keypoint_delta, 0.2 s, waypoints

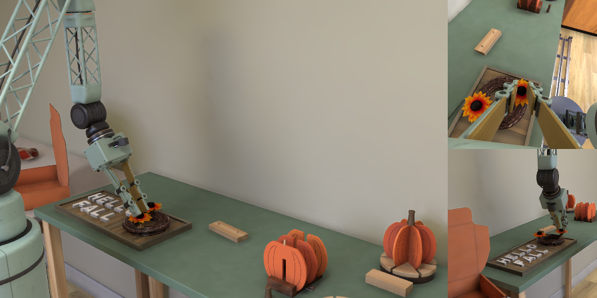R -291 649 1581, 46 84 -30, -55 0 -83, 24. Camera 760, -1 28 96, 100 3 0

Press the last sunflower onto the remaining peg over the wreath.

R500505500494500491506500509
